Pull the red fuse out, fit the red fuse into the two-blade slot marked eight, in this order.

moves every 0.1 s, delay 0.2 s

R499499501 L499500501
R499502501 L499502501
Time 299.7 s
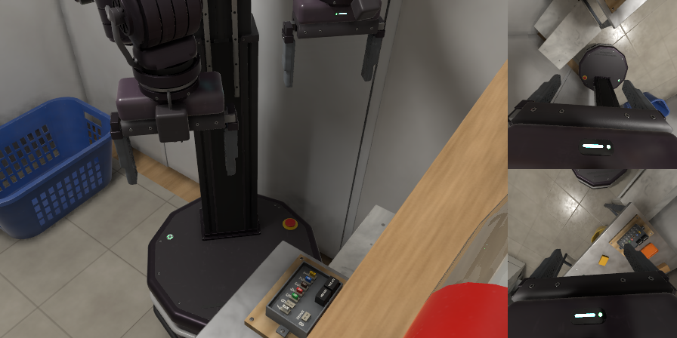C543 R478605359500600500599500514110e438569437 L527600406500600500401500486110e554562491

R500508501e500508499 L500507501e499509499
R500516501e501517499 L500515501e499518499
R499521501e500521499 L500522501e500522499
R500524501e500521500 L500525501e500521500
R500524501e500521500 L499524501e499521500
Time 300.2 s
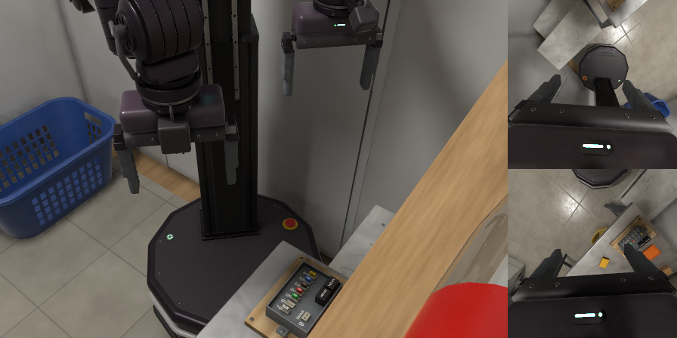C543 R478611359500600500599500514110e438575437 L528607406500600500401500486110e554568491

R499522501e500521500 L499521501e499521500
R499520501e500520499 L499520501e499521499
R499519501e500520499 L500519501e500521499
R500518501e501520499 L500518501e500521499
R500518501e501520499 L500518501e499521499
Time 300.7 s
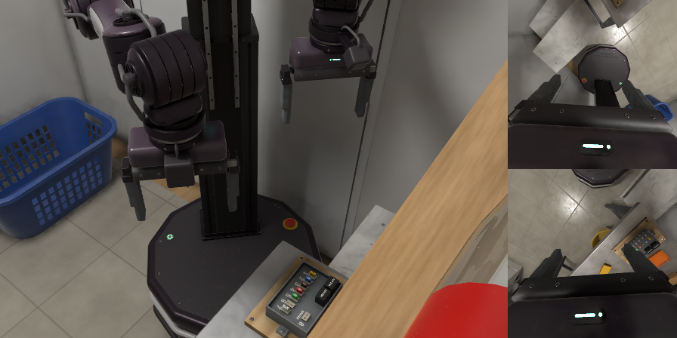C543 R478624359500600500599500514110e438587438 L527619406500600500401500486110e554580491

R500514501e502520499 L499514501e499522498
R499506501e501513498 L499507501e499514498
hold
hold
hold
